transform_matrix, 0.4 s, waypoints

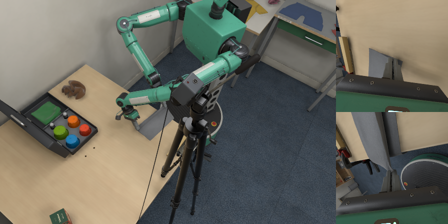R 414 79 26, -12 56 -82, 16 -80 -58, 2. L 662 130 24, -11 57 -82, 15 -80 -58, 2. Base. Camera 1129 855 1418, -41 -42 -81, -81 58 11
right matrix: 0.981 0.155 -0.116 0.414 0.194 -0.803 0.564 0.079 -0.005 -0.575 -0.818 0.026; gripper: 0.002
left matrix: 0.982 0.155 -0.112 0.662 0.191 -0.801 0.567 0.130 -0.002 -0.578 -0.816 0.024; gripper: 0.002
base: 0.000 0.000 0.000

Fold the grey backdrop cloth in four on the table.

right matrix: 0.981 0.130 -0.145 0.413 0.195 -0.676 0.711 0.079 -0.006 -0.725 -0.688 0.024; gripper: 0.000
left matrix: 0.983 0.128 -0.133 0.662 0.184 -0.676 0.713 0.129 0.002 -0.726 -0.688 0.022; gripper: 0.000
